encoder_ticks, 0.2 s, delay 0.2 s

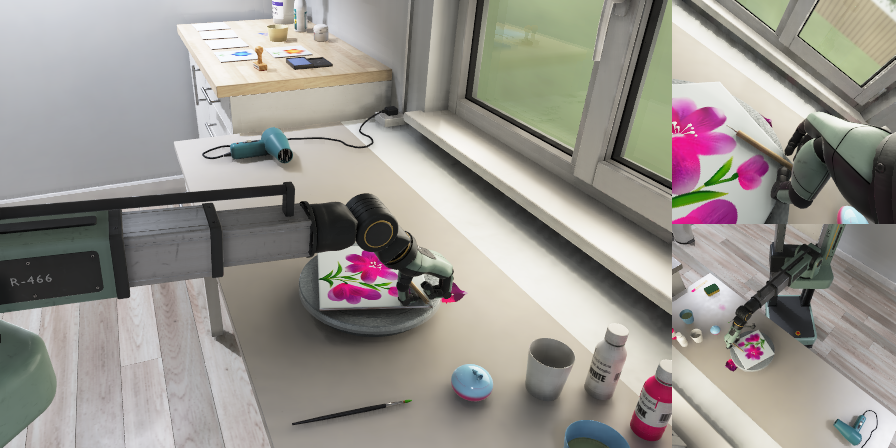R joints 46 86 102 109 2 -46 -3, 573 -510 49, 4 -4 -100, 72 -69 5, 10, tips 17 29 105, 17 66 108, 6 43 74, -10 40 67. Torso joints 540. Camera -230 -701 677, 79 36 -50, 42 -91 0
2569,3025,102,109,2068,1525,2018,10,17,29,105,17,66,108,6,43,74,-10,40,67,540

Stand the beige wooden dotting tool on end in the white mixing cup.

2569,3026,102,109,2069,1525,2017,8,17,31,106,17,62,108,6,43,75,-10,40,67,539
